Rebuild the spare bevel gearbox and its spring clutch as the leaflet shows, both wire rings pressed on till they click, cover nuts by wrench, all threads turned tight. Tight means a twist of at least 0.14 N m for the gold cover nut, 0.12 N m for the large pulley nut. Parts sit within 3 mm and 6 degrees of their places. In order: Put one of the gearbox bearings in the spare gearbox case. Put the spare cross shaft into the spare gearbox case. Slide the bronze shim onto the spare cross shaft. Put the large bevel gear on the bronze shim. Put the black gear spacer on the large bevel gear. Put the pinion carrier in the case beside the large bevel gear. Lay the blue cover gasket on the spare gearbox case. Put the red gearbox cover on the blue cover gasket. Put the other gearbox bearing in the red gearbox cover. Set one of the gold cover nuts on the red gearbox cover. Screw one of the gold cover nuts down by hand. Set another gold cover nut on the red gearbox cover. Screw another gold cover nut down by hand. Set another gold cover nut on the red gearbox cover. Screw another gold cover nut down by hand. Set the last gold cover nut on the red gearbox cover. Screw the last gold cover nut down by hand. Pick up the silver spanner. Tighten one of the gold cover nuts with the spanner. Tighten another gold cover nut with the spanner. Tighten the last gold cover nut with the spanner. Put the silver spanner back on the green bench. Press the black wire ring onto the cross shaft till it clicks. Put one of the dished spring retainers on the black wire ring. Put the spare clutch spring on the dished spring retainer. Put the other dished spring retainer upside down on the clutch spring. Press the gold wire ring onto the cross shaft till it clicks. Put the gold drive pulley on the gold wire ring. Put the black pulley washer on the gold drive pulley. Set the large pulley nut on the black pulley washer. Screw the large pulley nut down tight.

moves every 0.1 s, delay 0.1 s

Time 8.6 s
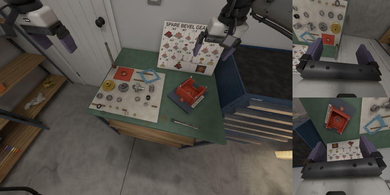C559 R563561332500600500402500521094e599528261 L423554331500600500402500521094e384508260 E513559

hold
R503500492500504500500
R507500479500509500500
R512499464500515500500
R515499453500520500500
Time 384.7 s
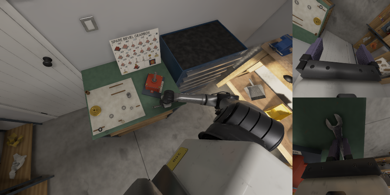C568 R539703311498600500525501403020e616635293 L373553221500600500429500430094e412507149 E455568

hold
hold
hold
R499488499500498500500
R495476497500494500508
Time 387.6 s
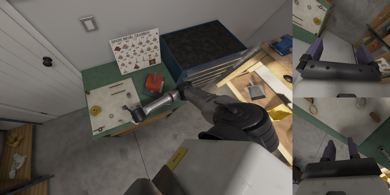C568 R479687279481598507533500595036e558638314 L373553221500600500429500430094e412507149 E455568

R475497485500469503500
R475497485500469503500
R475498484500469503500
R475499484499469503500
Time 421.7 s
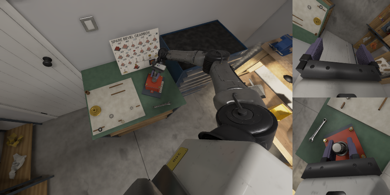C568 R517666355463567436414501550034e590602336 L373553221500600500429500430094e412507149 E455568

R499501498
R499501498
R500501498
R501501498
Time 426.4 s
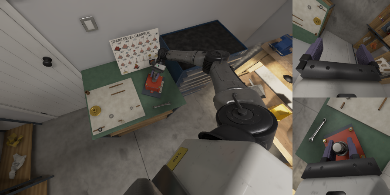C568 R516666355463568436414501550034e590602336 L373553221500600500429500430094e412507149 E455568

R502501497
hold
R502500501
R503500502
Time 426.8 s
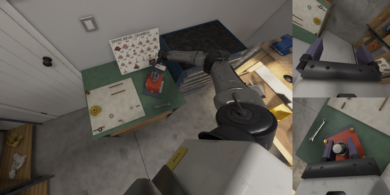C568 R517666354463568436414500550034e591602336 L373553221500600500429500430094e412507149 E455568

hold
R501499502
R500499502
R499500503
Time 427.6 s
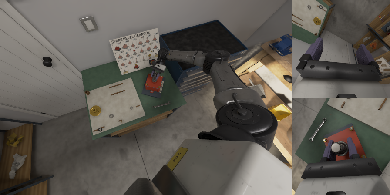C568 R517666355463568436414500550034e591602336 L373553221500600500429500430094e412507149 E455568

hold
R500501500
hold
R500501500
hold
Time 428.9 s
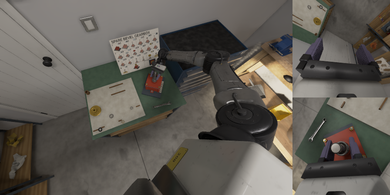C568 R517667355463568436414500550044e591602336 L373553221500600500429500430094e412507149 E455568

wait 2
R500486500
R500471500
R500459501
R500455500e512478503
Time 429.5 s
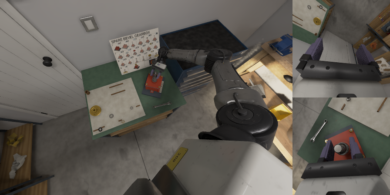C568 R517659355463568437414500550044e594598336 L373553221500600500429500430094e412507149 E455568

R500452499e513476502
R501451497
R503448494
R504447491
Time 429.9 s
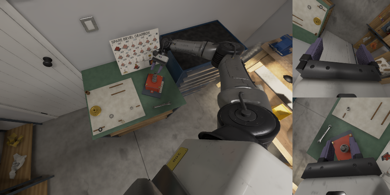C568 R517639354463568437414500550044e600588337 L373553221500600500429500430094e412507149 E455568

R504456492
R503468493
R502483496
hold
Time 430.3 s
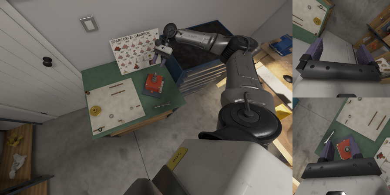C568 R519622351463568437414500550044e604583336 L373553221500600500429500430094e411507149 E455568

hold
hold
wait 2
B500500498
B499500492
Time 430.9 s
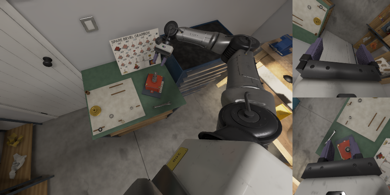C568 R519622351463568436414500550044e604583336 L373553221500600500429500430094e411507149 E455568

R500500500 B497501482
B495502472
B493503462
B492503454
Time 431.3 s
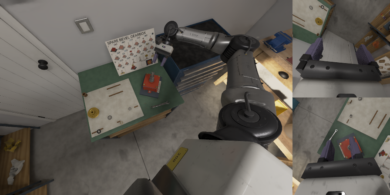C568 R523622350462568437415500553044e610583332 L374553225500600500427500432094e410507153 E455568

B490504446
B488504439
B487503432
B486503426
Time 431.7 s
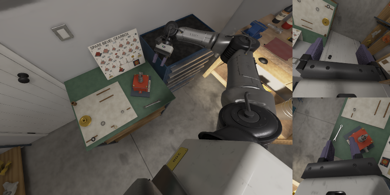C568 R529620353460568439417500555044e617582331 L376551233500600500425500434094e410506161 E455568

B484503421
B483502418
B482501417
B482500415
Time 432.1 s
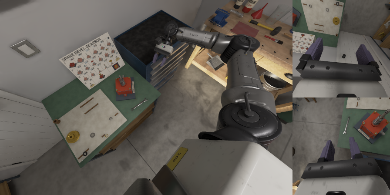C568 R530621354460568439417500555044e618582331 L377552232500600500425500434094e410506161 E455568

B482498415
B483497416
B484497419
B485497423
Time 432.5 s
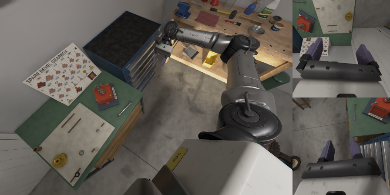C568 R526618355460568439416500555044e614579332 L374549233500600500425500433094e407503162 E455568

B486496428
B488495434
B489495440
B491495447
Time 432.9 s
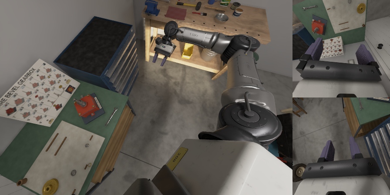C568 R526621354460568438416500554044e614582333 L375552230500600500426500433094e410507159 E455568

B493496455
B494497464
B496497474
B498498484
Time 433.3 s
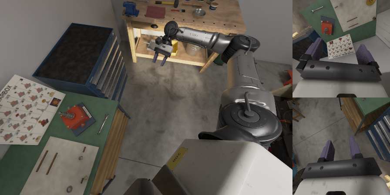C568 R523620355462568437415500552044e609581338 L375551228500600500428500431094e412505156 E455568

hold
hold
hold
hold
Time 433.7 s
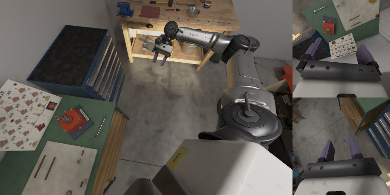C568 R516620355463568436413500550044e601582340 L371552225500600500429500429094e409506153 E455568

hold
hold
E506499
E524498
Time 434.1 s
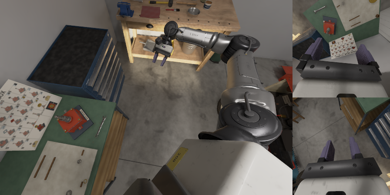C568 R516620355463568436413500550044e601582340 L371552225500600500429500429094e409506153 E455568

E551496
E582494
E612491
E637489
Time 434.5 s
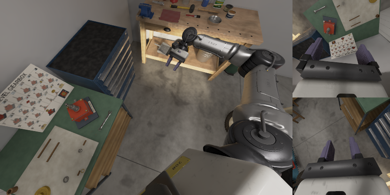C567 R539620350453568443423500564044e620581322 L374551246500600500418500442094e400505168 E471567

E656488
E666488
E668487
E661488
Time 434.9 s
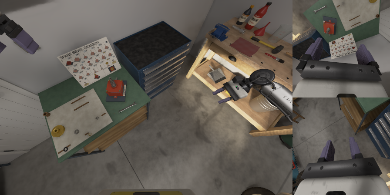C565 R595621306429568480473500596044e645582236 L400552315500600500400500499094e377506236 E510564

E646489
E624491
E595493
E562495
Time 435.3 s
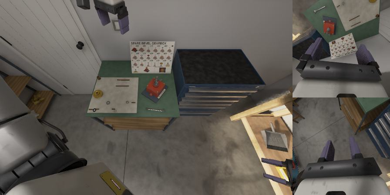C562 R619623233432568527537500593044e617584146 L469554358500600500420500560094e403508309 E542561

hold
hold
hold
hold
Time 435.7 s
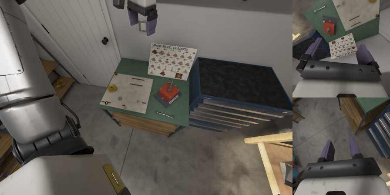C560 R619621214438568540555500584044e600582130 L498552367500600500434500575094e424506332 E549561

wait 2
L499502500500499500460
L492510499497493502460
L484519499494486503460
L477529498492479505460
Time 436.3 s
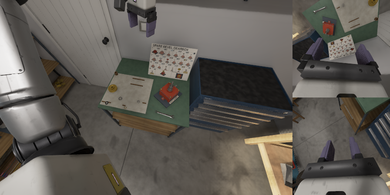C560 R619621214439568540555500583044e599582130 L495556366498600496427501568082e422508333 E549561

L472536497490474506460
L470541497489471506463
L470543497489471505500
L471545497488472504500
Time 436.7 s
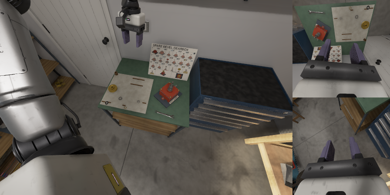C560 R619621214439568540555500583044e599582130 L483572365495598480406502534046e415514336 E549561

L472548497488473503500
L474549497489475502500
L476549497490476500500
L477550498490477499500e476530505
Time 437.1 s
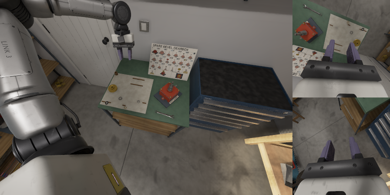C560 R619621214439568540555500583044e599582130 L472593364503593463400502497036e405526339 E549561

L478551498490478499500
L480551498491479498500
L481552499492480498500
L481552499492481497500
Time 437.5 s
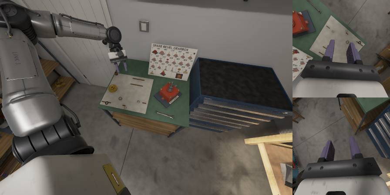C560 R619621214439568540555500583044e599582130 L464615363519587454406502466036e395541340 E549561

L482551500493481497500e480534497
L483552499493481496500e484532497
L484552500494482496500e487531497
L484553500494483495500e490533498
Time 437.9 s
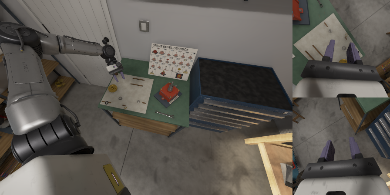C560 R619621214439568540555500583044e599582130 L456636363536580453419502442036e388555339 E549561

L484553500495483495500e491534497
L484553500495483496500
L485553501495483495500
L485553501495484495500
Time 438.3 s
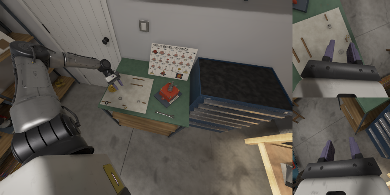C561 R616627208439568541556500583044e596589124 L448665359553573457435502424036e382577333 E549561

L485552501496484495500
L488546501496486496500
L490538500497490497500
L495530500499494499500
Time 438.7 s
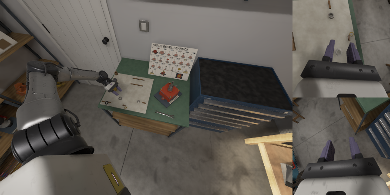C561 R616627208439568541556500583044e596589124 L443684359565567464451500413036e380595328 E549561

L498524501500497500500
L500514501
hold
hold
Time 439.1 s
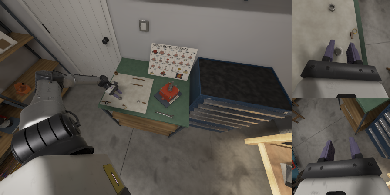C561 R616627208439568541556500583044e596589124 L442691359566567465453500412036e380602326 E549561

hold
hold
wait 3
L500509500
L499518500
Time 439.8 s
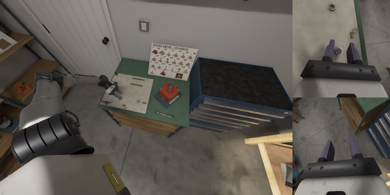C561 R616627208439568541556500583044e596589124 L442691359566567465453500412036e380603326 E549561

L500522498
L500519499
L500516500
L500513500
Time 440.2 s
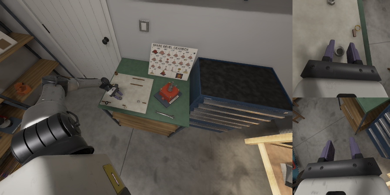C561 R616627208439568541556500583044e596589124 L442699359566567465453500412036e383611324 E549561

L500508500
L500503500
hold
L500500500500500500481
